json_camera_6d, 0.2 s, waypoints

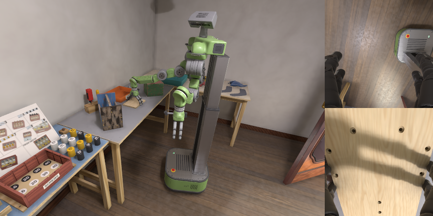R -305 -60 1815, -6 88 47, 92 23 -32, 126, tips 18 -86 138, 18 85 139, -18 85 139, -18 -86 138. L 94 144 1063, -5 88 47, 8 -46 88, 126, tips 18 74 147, 18 -74 147, -18 -74 147, -18 74 147. Base. Camera 1620, 5 -88 -47
{"right": {"position": [-0.305, -0.060, 1.815], "rotation": [0.389, -0.411, 0.824, 0.919, 0.231, -0.318], "gripper": 0.126, "thumb": [0.018, -0.086, 0.138], "index": [0.018, 0.085, 0.139], "middle": [-0.018, 0.085, 0.139], "ring": [-0.018, -0.086, 0.138]}, "left": {"position": [0.094, 0.144, 1.063], "rotation": [-0.995, -0.084, 0.051, 0.084, -0.464, 0.882], "gripper": 0.126, "thumb": [0.018, 0.074, 0.147], "index": [0.018, -0.074, 0.147], "middle": [-0.018, -0.074, 0.147], "ring": [-0.018, 0.074, 0.147]}, "base": [0.000, 0.000, 0.000]}

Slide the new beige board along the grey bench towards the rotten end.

{"right": {"position": [-0.304, -0.059, 1.816], "rotation": [0.386, -0.411, 0.826, 0.921, 0.222, -0.320], "gripper": 0.126, "thumb": [0.018, -0.048, 0.148], "index": [0.018, 0.025, 0.147], "middle": [-0.018, 0.023, 0.146], "ring": [-0.018, -0.023, 0.146]}, "left": {"position": [0.094, 0.143, 1.063], "rotation": [-0.995, -0.085, 0.050, 0.084, -0.463, 0.882], "gripper": 0.126, "thumb": [0.018, 0.074, 0.147], "index": [0.018, -0.074, 0.147], "middle": [-0.018, -0.074, 0.147], "ring": [-0.018, 0.074, 0.147]}, "base": [0.000, 0.000, 0.001]}
